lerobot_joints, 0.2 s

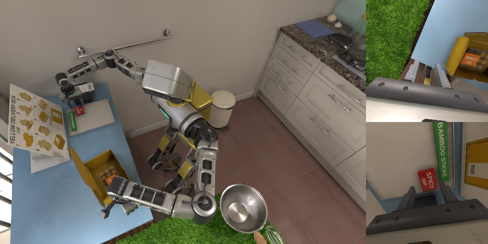R joints 100 78 -108 76 94 -82 -81, 416 -541 65, 0 0 -100, 98 -19 0, 60. L joints 101 49 -93 102 98 -94 54, 445 217 153, 0 0 -100, 2 -100 0, 38. Torso joints 349. Base. Camera 438 530 1057, -38 -46 -80, -80 61 3
{"right_j1.pos": 99.8, "right_j2.pos": 77.6, "right_j3.pos": -108.1, "right_j4.pos": 75.6, "right_j5.pos": 94.3, "right_j6.pos": -82.4, "right_j7.pos": -81.4, "right_grip.pos": 55, "left_j1.pos": 100.6, "left_j2.pos": 49.2, "left_j3.pos": -92.7, "left_j4.pos": 101.9, "left_j5.pos": 98.1, "left_j6.pos": -93.7, "left_j7.pos": 53.7, "left_grip.pos": 35, "t1.pos": 348.9, "forward.pos": 0.0, "left.pos": 0.0, "turn_left.pos": 0.0}

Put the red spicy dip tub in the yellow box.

{"right_j1.pos": 99.5, "right_j2.pos": 77.4, "right_j3.pos": -107.9, "right_j4.pos": 73.7, "right_j5.pos": 94.6, "right_j6.pos": -82.5, "right_j7.pos": -83.1, "right_grip.pos": 52, "left_j1.pos": 100.6, "left_j2.pos": 49.2, "left_j3.pos": -92.7, "left_j4.pos": 101.9, "left_j5.pos": 98.1, "left_j6.pos": -93.7, "left_j7.pos": 53.7, "left_grip.pos": 35, "t1.pos": 348.9, "forward.pos": 0.0, "left.pos": 0.0, "turn_left.pos": 0.0}
